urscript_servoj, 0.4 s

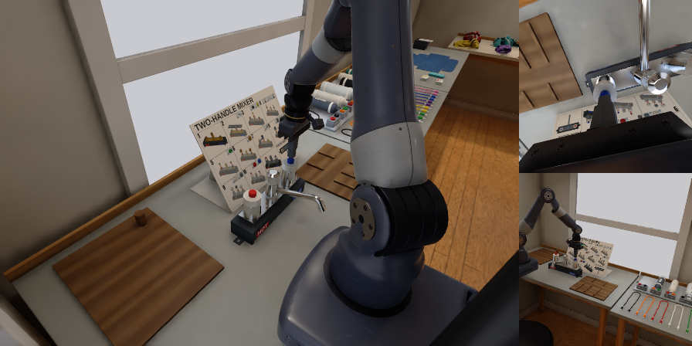R joints 39 39 93 0 48 -39, 395 -276 170, 0 0 -100, 0 100 0, 0. Torso joints 584. Base. Camera 56 388 655, 45 -65 -61, -81 -59 3
servoj([0.6881, 0.6765, 1.6282, -0.0018, 0.8403, -0.6857])
rq_move(255)
set_torso([0.584])
set_base([0.000, 0.000, 0.0000])

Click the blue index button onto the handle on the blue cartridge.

servoj([0.6788, 0.4859, 1.6552, 0.0044, 0.9996, -0.6799])
rq_move(141)
